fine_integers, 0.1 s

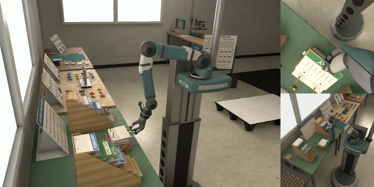R -35 -429 922, -9 -89 -44, -3 45 -89, 0, tips 15 39 123, 21 54 125, 4 54 124. Base. Camera 1253 -830 1750, -87 32 -38, 33 94 2
-3510,-42934,92198,-323,-25947,16057,8,1537,3896,12347,2118,5414,12473,447,5394,12441,0,0,0

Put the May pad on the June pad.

-3634,-41721,92379,-308,-24688,17498,0,1709,5639,11667,2019,4283,12010,498,4907,12214,-16,0,0
